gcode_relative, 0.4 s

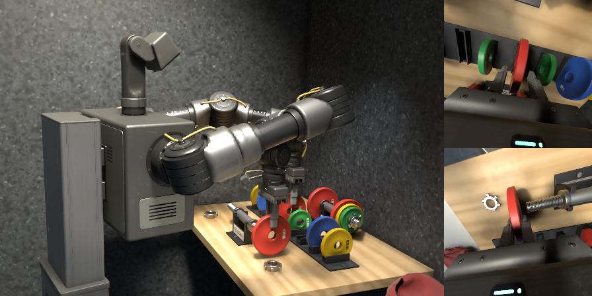R 447 -92 962, 0 0 -100, 22 97 0, 15. L 659 73 958, -1 0 -100, 22 97 0, 42. Base. Camera -422 -1141 1436, 54 82 -18, 84 -54 2

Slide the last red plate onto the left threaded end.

T1 G91 G1 X-5.4 Y4.7 Z-5.4 A0.0 B0.0 C0.0 S0.0
T2 G91 G1 X-0.2 Y0.0 Z-0.8
